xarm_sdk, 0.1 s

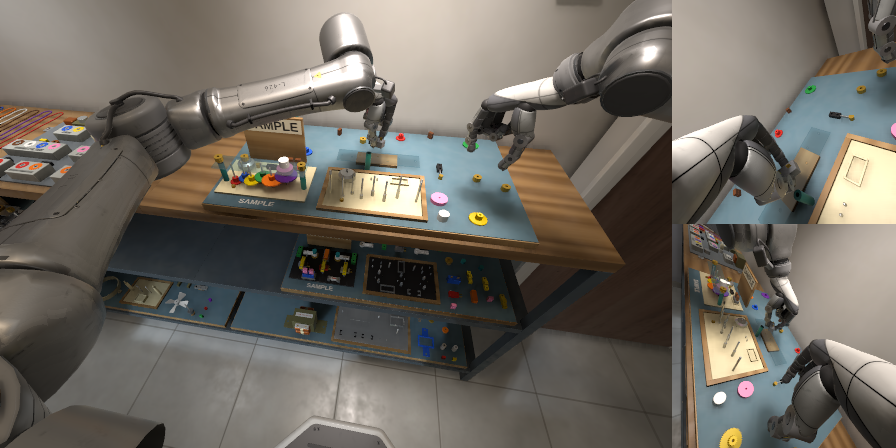R 615 -194 1009, 0 0 -100, 77 64 0, 33, tips 13 17 134, 16 85 136, 7 47 80, -11 44 71. L 724 11 956, 0 0 -100, -87 50 0, 3, tips 17 -38 133, 17 -66 135, 7 -49 68, -11 -47 60. Base. Camera 134 12 1296, 67 11 -74, 16 -99 0
right.set_servo_cartesian([615.2, -193.9, 1008.5, 180.0, 0.0, 130.0])
right.set_gripper_position(272)
right.move_thumb(13.0, 16.7, 133.9)
right.move_index(15.9, 84.8, 135.6)
right.move_middle(6.9, 47.3, 80.4)
right.move_ring(-10.6, 43.7, 71.1)
left.set_servo_cartesian([724.5, 11.0, 955.9, 180.0, 0.0, -119.9])
left.set_gripper_position(22)
left.move_thumb(16.6, -38.3, 133.1)
left.move_index(16.8, -65.7, 134.7)
left.move_middle(7.2, -48.7, 67.6)
left.move_ring(-10.8, -47.1, 59.9)
base.move(0.0, 0.0, 0.0)

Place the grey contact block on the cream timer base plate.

right.set_servo_cartesian([627.2, -188.1, 1005.5, 180.0, -0.1, 128.5])
right.set_gripper_position(230)
right.move_thumb(13.0, 20.7, 133.9)
right.move_index(15.9, 78.9, 135.6)
right.move_middle(6.9, 47.3, 80.5)
right.move_ring(-10.6, 43.9, 70.9)
left.set_servo_cartesian([704.3, -9.7, 957.0, 179.9, 0.0, -110.9])
left.set_gripper_position(0)
left.move_thumb(16.6, -48.2, 130.0)
left.move_index(17.9, -55.8, 131.7)
left.move_middle(7.2, -48.0, 67.8)
left.move_ring(-10.7, -47.2, 59.9)
base.move(0.1, -0.1, 0.0)
